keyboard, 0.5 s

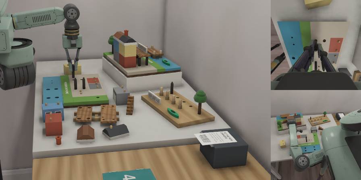R -272 558 1753, 0 100 0, 98 0 21, 9. Base. Camera 645, 1 36 93, 100 -2 0

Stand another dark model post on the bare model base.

> d1 f11 w1 x3
